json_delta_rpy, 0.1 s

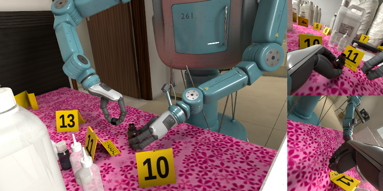R 443 -263 59, 12 3 -99, -14 99 1, 18, tips 15 31 124, 21 64 125, 4 64 125. L 490 -167 29, 11 -86 -49, -99 -13 0, 27, tips 15 -26 124, 20 -68 125, 4 -68 124. Camera 948 65 363, -86 -36 -35, -35 93 -9

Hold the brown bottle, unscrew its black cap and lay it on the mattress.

{"right": {"position": {"x": -7.4, "y": -1.1, "z": 0.4}, "rotation": {"roll": -0.6, "pitch": 4.5, "yaw": -0.3}, "grip": 0.04}, "left": {"grip": 0.12}}
